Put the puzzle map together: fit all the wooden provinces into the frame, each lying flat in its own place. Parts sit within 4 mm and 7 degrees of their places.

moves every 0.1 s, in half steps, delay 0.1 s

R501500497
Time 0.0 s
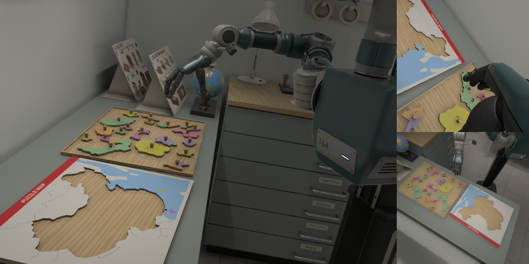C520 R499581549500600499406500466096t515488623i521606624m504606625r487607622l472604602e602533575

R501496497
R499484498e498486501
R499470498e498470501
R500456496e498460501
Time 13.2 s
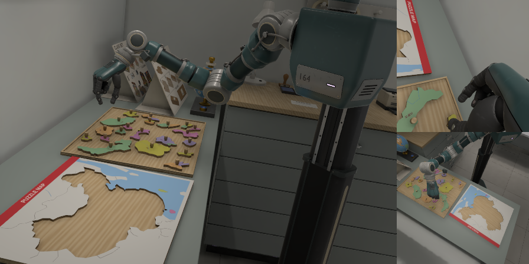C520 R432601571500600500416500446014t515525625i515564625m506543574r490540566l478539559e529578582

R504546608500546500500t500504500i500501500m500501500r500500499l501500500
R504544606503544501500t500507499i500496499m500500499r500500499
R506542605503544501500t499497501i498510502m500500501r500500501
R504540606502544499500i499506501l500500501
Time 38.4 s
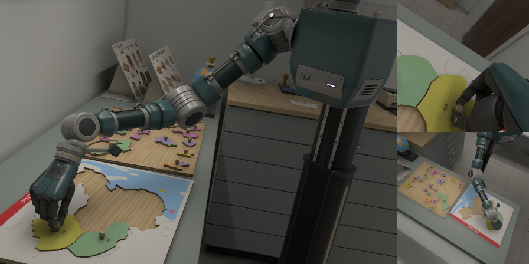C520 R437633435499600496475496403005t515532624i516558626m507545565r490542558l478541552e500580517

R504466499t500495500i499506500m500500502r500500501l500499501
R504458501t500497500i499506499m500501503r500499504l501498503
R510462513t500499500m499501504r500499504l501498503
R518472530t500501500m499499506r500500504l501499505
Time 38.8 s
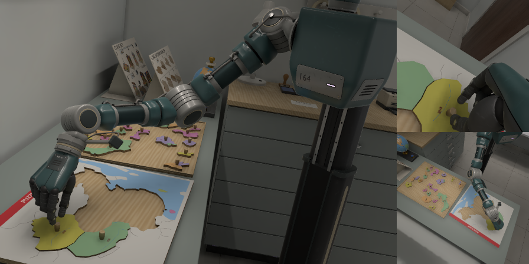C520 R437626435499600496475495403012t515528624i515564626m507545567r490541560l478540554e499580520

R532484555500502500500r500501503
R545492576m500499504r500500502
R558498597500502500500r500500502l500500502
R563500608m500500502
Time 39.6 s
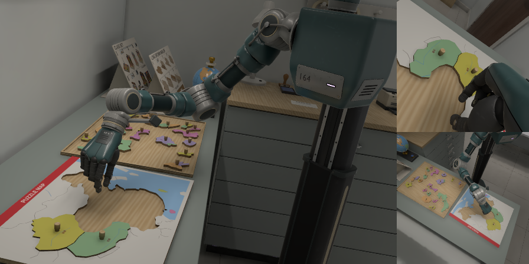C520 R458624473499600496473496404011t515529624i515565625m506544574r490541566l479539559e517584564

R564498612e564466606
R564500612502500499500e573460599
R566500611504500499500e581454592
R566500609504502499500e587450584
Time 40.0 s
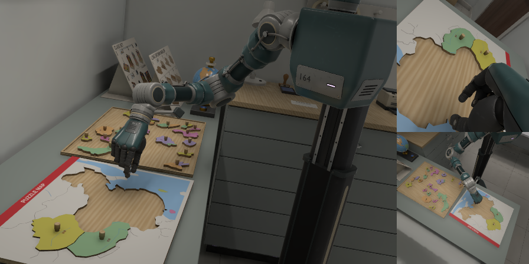C520 R472624497499600497472497404011t515529624i515565625m506544574r490540566l479539559e533576586

R566500609e598450572
R566502611e606452559
R567502613502502499500
R564502612e617464526
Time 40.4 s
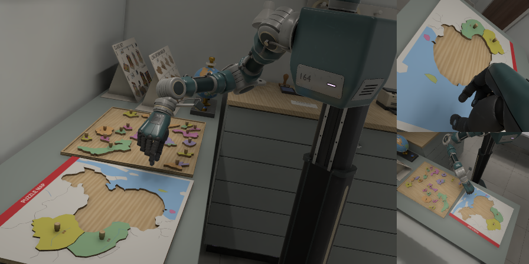C520 R486624521499600497471497404011t515529624i515565625m506544574r490540566l479539559e556565599

R556506600e617500493
R549512583504500499500e607526467
R536516556e573532460
R522518531501500497500e538518475
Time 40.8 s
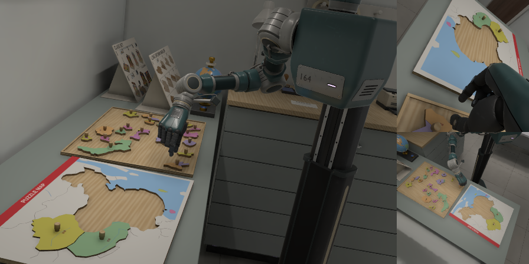C520 R497625541499600499470498405011t515529624i515565625m506544574r490540566l479539559e578567595

R508512512
hold
hold
hold
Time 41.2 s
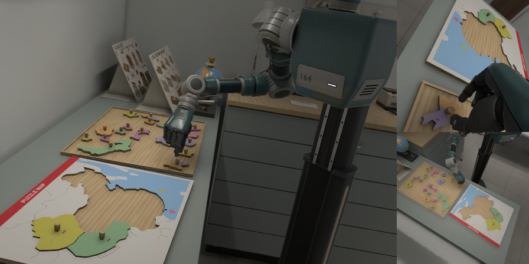C520 R499627544499600499470499405011t515529624i515565625m506544574r490540566l479539559e580568594

hold
hold
R499502496
R498504494
hold
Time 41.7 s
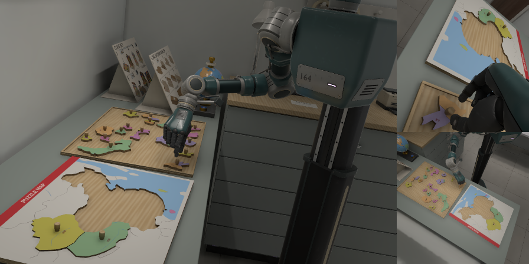C520 R499627544499600499470499405011t515529624i515565625m506544574r490540566l479539559e579568593

hold
hold
R501510497
R501520497
R499528496
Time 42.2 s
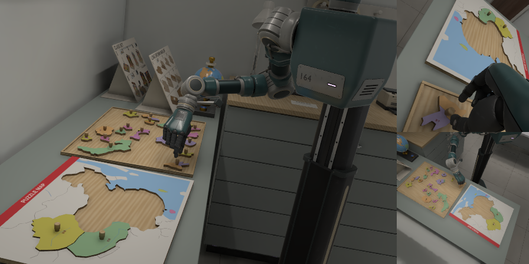C520 R499629544500600499470499405011t515529624i515565625m506544574r490540566l479539559e579569593

R499530498t500503500i500498500
R501522497t500505500i500495500
R501512497t500505500
R499504498502500499500t500505500i501495500
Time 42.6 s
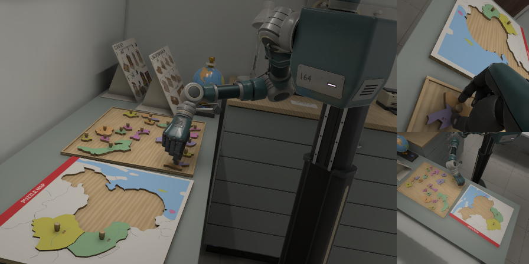C520 R499634544500600499470499405006t515532625i515562625m506544574r490540566l479539559e579571592

Rt500505500i501495500
Rt500505500i501495500
R501500497t500503499i500497499
R501498497t501507497i501493497m500500497r500500497l500500498
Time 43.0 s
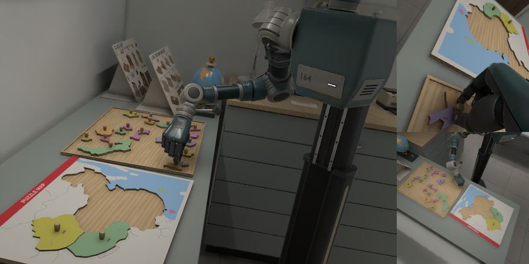C520 R499634544500600499470499405002t515535625i516559626m506544574r490540566l479539559e579571592

R501492497l501500497
R499480498t501509498i501492498m500500497r500500497
R499466498t501509498m500500497r500500497l501501497
R499458496500502500500m500500497
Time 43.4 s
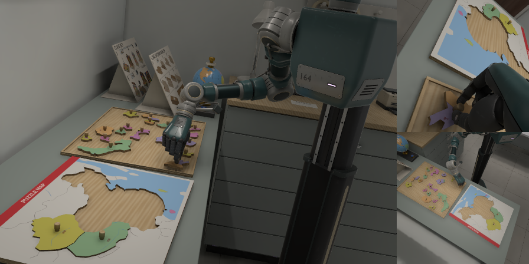C520 R499631544500600500470500405001t515536624i516559626m506544571r490540563l479539556e579569593

R489460491500508500500m500500497r500500497l500500498
R473466481500516500500m500500497r500501497l500500498
R448482466500532500500
R427496454500546500500m500500497l500501499
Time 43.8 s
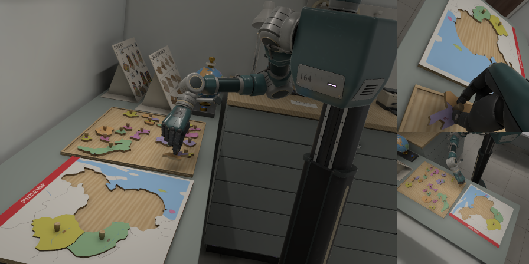C520 R495623541500600499461499408001t515536625i516559626m506544567r490541559l479540554e576571593

R411500442500556500500e445570452
R404500436500562500500i501491497r500501499l500501499e439580431
R406500435500564500500e438582415
R413500435502566499500e437576400
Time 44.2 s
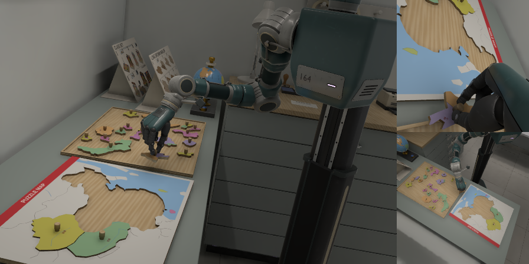C520 R475623529501600499427500432001t515536625i516559626m506544565r490541558l478541552e563587579

R419500435502566499500e440570389
R423500434503566501500
R432502435503566501500
R438500436502564499500
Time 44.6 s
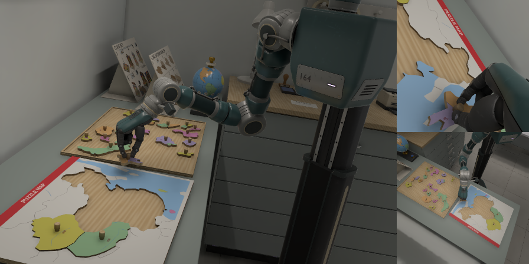C520 R457623516501600499403501474001t515536625i516559626m506544565r490542558l478541552e550600554

R449500443500558500500e442516407
R458500452502550499500e447502437
R471506469503534501500e460498460
R485510479501520502500e478498482
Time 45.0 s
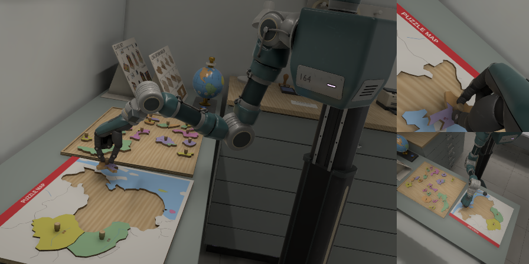C520 R446623504501600500401501514001t515536625i516559626m506544565r490542558l478541552e539601538

R498520492500510500500e488496508
R502526499e496496514
R503526501
R502520499
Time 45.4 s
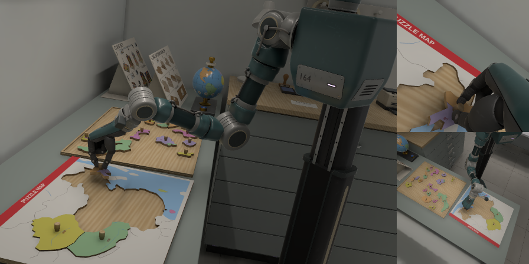C520 R445628503501600500402501520001t515536625i516559626m506544565r490542558l478541552e538601539

hold
R504502499
hold
hold
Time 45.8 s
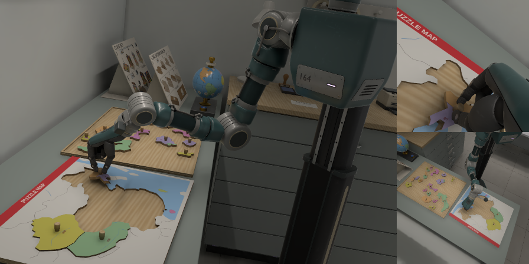C520 R445631503501600500402501520001t515536625i516559626m506544565r490542558l478541552e539601539

hold
hold
R503498501
R503496503
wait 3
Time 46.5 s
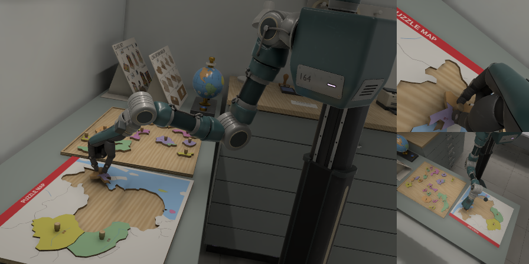C520 R445630503501600500402501520001t515536625i516559626m506544565r490542558l478541552e539601539

R502504499500502506500
R502510499500504508500
R501512497500504506500
R499510498
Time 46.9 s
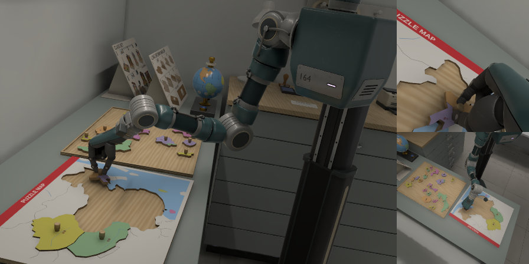C520 R444632503497600500403498522001t515536625i516559626m506544565r490542558l478541552e541602539

R502506499
R506502500
R505502503
hold
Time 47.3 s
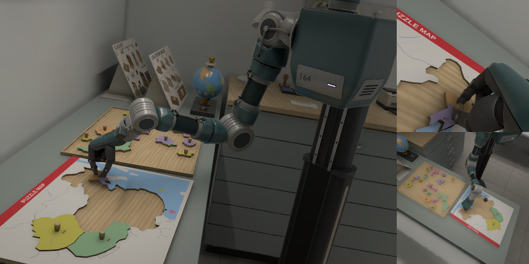C520 R445633503497600499403497522001t515536625i516559626m506544565r490542558l478541552e542602539

R503500501500504500500
R506500498500506500500
R508502498500508500500e498500501
R508502498500508500500e496498508
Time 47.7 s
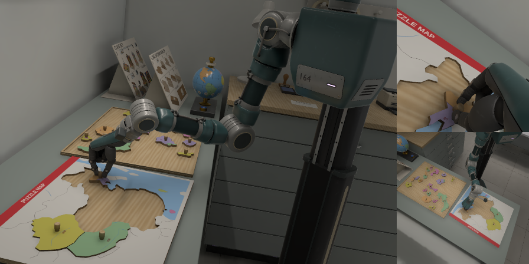C520 R445634503497600499403497526001t515536625i516558626m506544565r490542558l478541552e542602538

Re496498508
hold
hold
hold
R504498501t501506498i501494498
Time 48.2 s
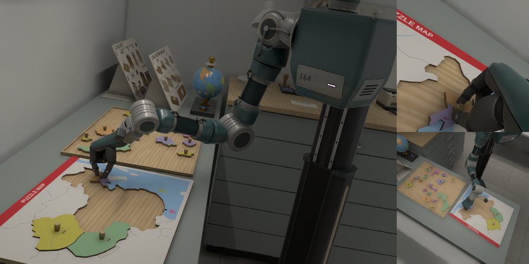C520 R446634503497600499404497528001t515536625i516559626m506544565r490542558l478541552e541602539

Rt500502499i500498499
R502498499t500499500i500501500
R502496499t500499500i500501500
R502488499t500498500i500502500
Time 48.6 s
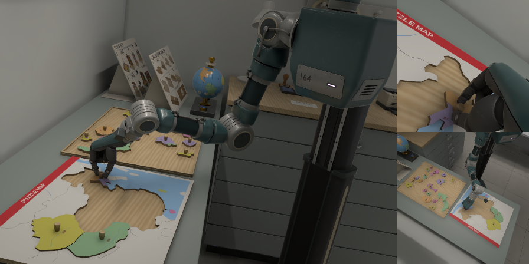C520 R446634503497600500404498528003t515534625i516560626m506544565r490542558l478541552e541602539

R502478499t500498500i500502500
R502466499t500494500i499505500m500500502r500500501l500500501
R503458501t500495500i499504500m500501504r500499504
R506462513500502500500t500497500m500500504l501497503
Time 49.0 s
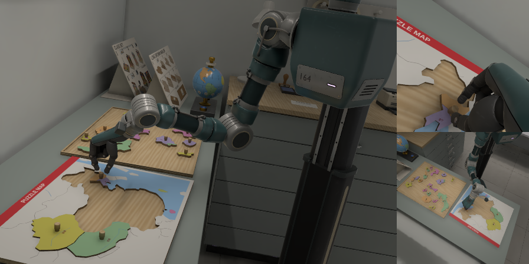C520 R446627503497600500404497528010t515529625i515564626m506544567r490541559l478541553e540601539

R511472530500504500500m500500504r500500504l501498504
R520484557500508500500m500500502r500501503
R526492584500512500500m500500502r500500502l500500502
R532498603500516500500m500500502r500500502l500500502
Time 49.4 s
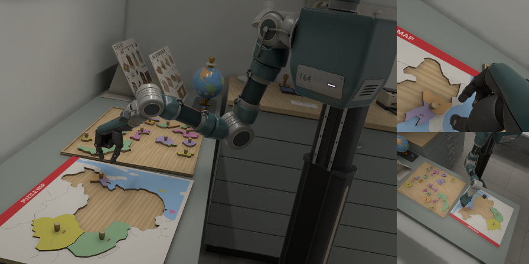C520 R449624515497600500406498533011t515529625i515566626m506544570r490541564l479539557e544601545

R537500612500518500500m500500502
R540500615500518500500m500500502r500500502l500500502e554488559
R543498617502518499500m500500502r500499501e553486557
R545498616502518499500r500499501e557484549
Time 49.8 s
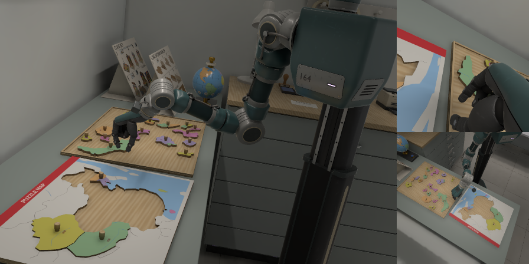C520 R457624540498600500411498546011t515529625i515565626m507544573r490541566l478539559e556599557

R548500613500518500500m500500502e559482542
R552500612500518500500
R554498611502518499500
R555498609502518499500e557462555
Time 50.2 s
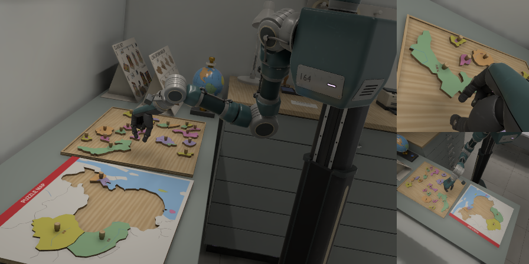C520 R467624564498600500418498557011t515529625i515565626m507544574r490540566l478539559e569595565

R559500607500518500500e559454561
R561498607500518500500i500499500e561450554
R564498604502518499500e560444550
R566498603502518499500e559448536
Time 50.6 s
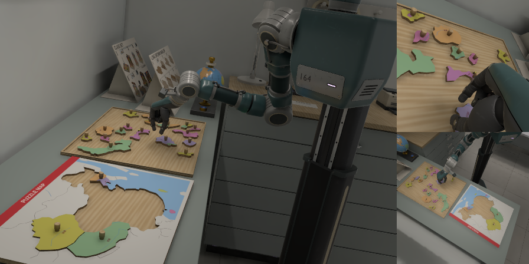C520 R480624588498600500426498568011t515529625i515565626m507544575r490540566l478539559e583584577

R570500602500518500500e556460518
R571500599499518498500
R570500597501518497500e544480495
R563504589502516499500e534486489
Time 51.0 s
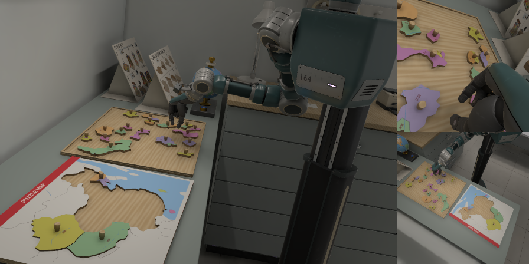C520 R495624610499600500436499577011t515529625i515565626m507544575r490540566l478539559e595577579

R554510573502512499500
R538512549502508499500
R523514526500506500500
R510508512
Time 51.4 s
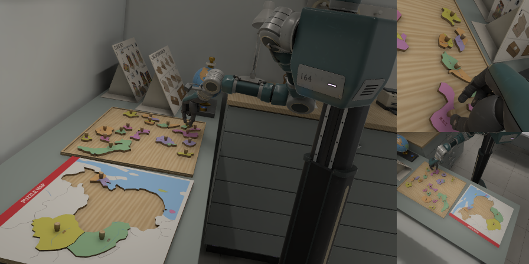C520 R504627622499600500442499581011t515529625i515565626m507544575r490540566l478539559e599574577

R503502501
hold
hold
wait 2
R498500494
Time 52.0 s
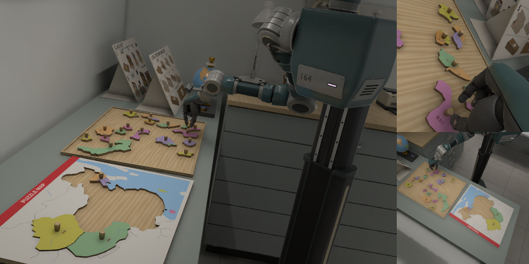C520 R504627623499600500442499582011t515529625i515565626m507544575r490540566l478539559e599575577

hold
hold
hold
R499510498
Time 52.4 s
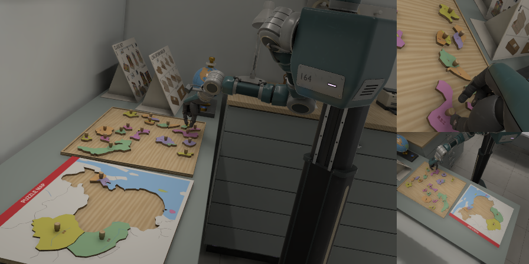C520 R504627623499600500442499581011t515529625i515565626m507544575r490540566l478539559e599575577

R499522498
R499528498
R499528498t500504500i500496500
R499522498t500506500i501493500
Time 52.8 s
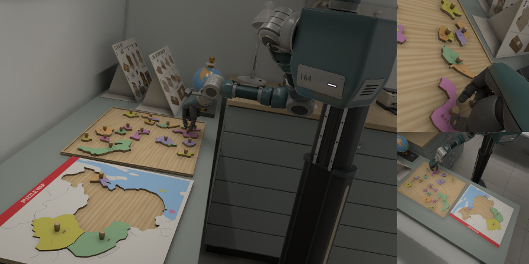C520 R504633623499600500442499582010t515529625i515564626m507544575r490540566l478539559e598577576

R501512497500500500500t500506500i501493500
Rt500506500i501493500
R499500496t500502499i500497499
Rt501505498i501493497m500500499r500500499l501500499
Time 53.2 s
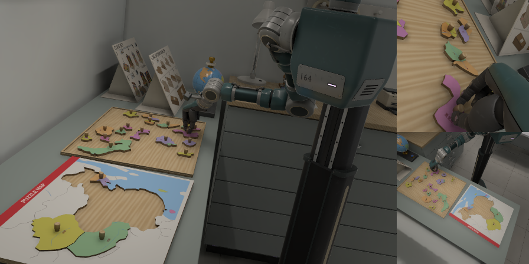C520 R504634623499600500442499582002t515534625i516558627m507544575r490540566l478539559e598577575

Rt501508497i501491496m500500497r500500497l501500497
R499498498i501492498
R499488498i501493498m500500497r500500497l501500497
R499478498m500500497r500500497l501500498
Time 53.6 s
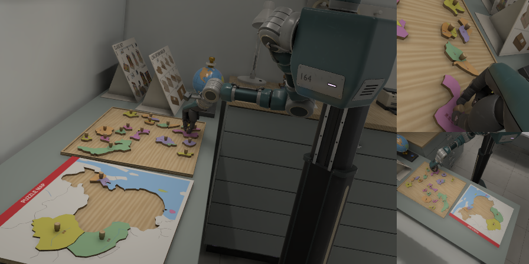C520 R504634623499600500442499582001t515534624i516557626m507544572r490540563l479539556e598577575

R501466497m500500497r500500497l500500498
R501456496
R491458484500496500500m500500497r500501497l500501498
R480466471500492500500
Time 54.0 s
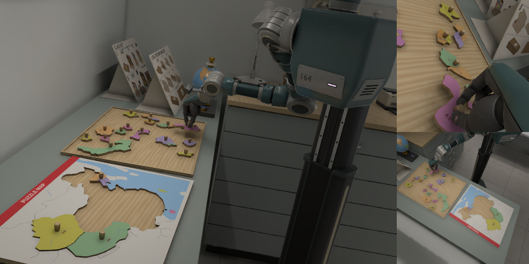C520 R504626622499600500441499581001t515534624i516557626m507544568r490540560l479539554e599575577

R467482448499486498500
R453494424499480498500m500500497r499501499l500501499e478508509
R441500405500476500500e468516506
R433500393500474500500e459522504
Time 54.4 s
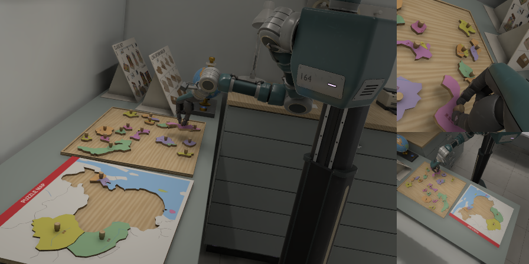C520 R494623607500600500431500572002t515534624i516557626m507544565r490541558l479541552e595576579

R432500389500472500500e451524505
R430498390500470500500
R432500391498470501500
R432500391497472499500
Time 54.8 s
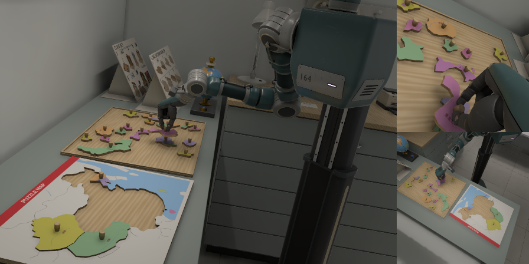C520 R480623584500600500417500556002t515534624i516557626m507544564r490542558l479541552e583582579

R432500391499472498500
R431498392500472500500e418520500
R432500391498472501500e415516497
R432498391498470501500
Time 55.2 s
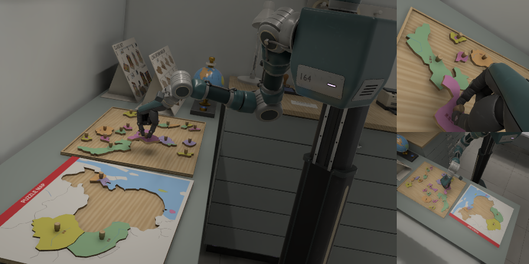C520 R465623560500600500407501537002t515534624i516557626m507544564r490542558l479541552e566587578

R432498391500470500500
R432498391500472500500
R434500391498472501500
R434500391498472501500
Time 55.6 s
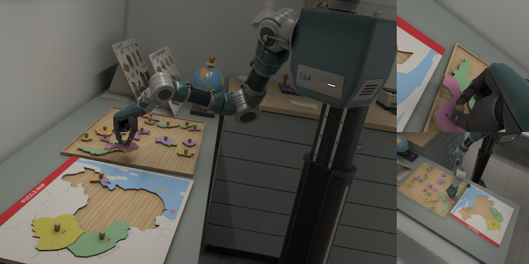C520 R450624537501600500401501516002t515534624i516557626m507544564r490542558l479541552e546590573

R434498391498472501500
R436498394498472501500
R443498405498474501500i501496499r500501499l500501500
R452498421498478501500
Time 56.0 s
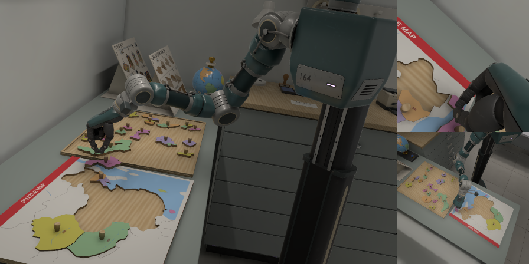C520 R436624514501600500400501495000t515540623i517552624m507544564r490542558l478541552e528591563

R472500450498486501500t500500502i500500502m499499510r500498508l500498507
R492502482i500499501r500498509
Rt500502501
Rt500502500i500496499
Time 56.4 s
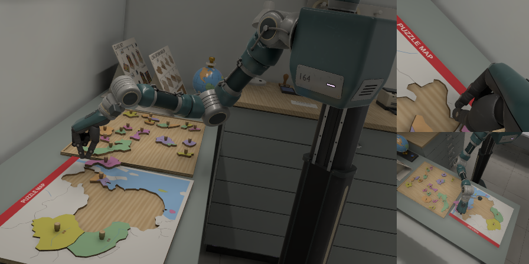C520 R432624508501600499401501489000t515538625i517550625m506543574r490540566l478539559e523590559

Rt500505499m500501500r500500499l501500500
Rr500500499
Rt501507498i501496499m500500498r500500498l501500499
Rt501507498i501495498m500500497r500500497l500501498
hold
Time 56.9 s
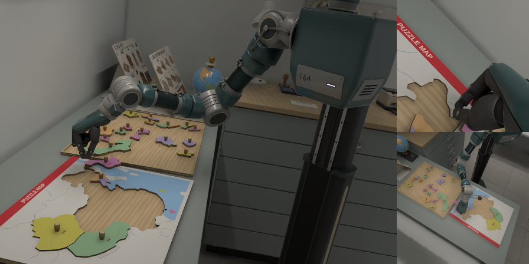C520 R432624508501600499401501489000t515540625i517551626m506544573r490540565l479539558e523590559

R503498501m501500497r500500498l500500498
R520488529t500503499i500497499m500500499
R542476568501502502500t500495499i499505500m500500501r500500501l501500501
R555482590t500489499i499512500m500500504r500500502l500500502
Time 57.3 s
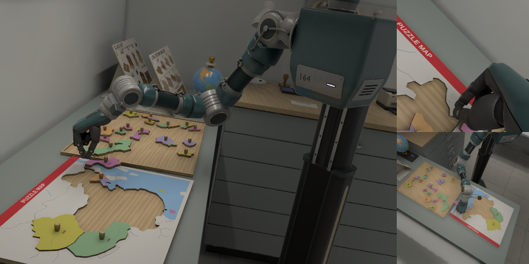C520 R435623512501600499401501490000t515541625i516552626m506544570r490540562l478539556e528589565

R554500586501502502500t500488500i499513500m500500504r500501503
R536508556i499509500m500500502r500500502l500500502
R515504522t500497500m500500501r500500502
Rt500499500
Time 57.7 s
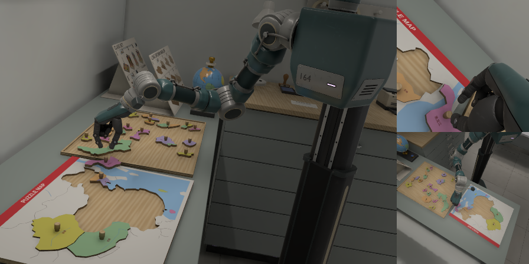C520 R444622528500600499400499491010t515529624i515564625m506544574r490540565l478539559e538588574

hold
hold
hold
hold
R504500501
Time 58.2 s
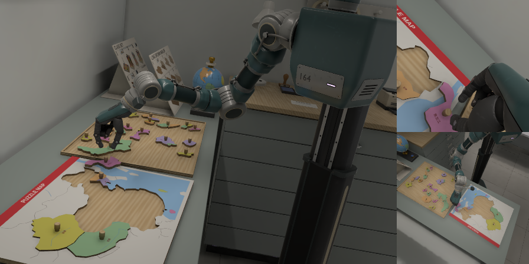C520 R443622528500600499400500491011t515528624i515565625m506544574r490540566l478539559e538588574

R505500503
hold
hold
R502502499
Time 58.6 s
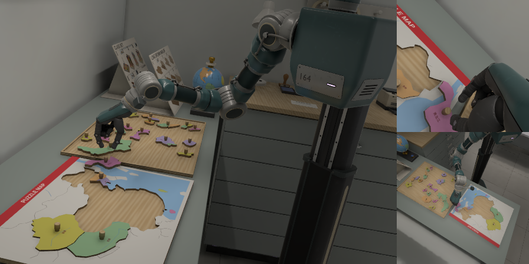C520 R444622528500600499400500491011t515528624i515565625m506544574r490540566l478539559e538588574

R501520497501500502500
R499540496
R499544496
R502534499t500503500i500498500
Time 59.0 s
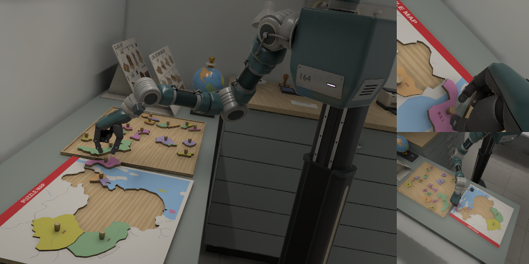C520 R443629528499600499400499491011t515528624i515565625m506544574r490540566l478539559e539589572

R504522499t500505500i500496500
R502510499i500496500
Rt500504500i500496500
R502500499t500504500i500496500
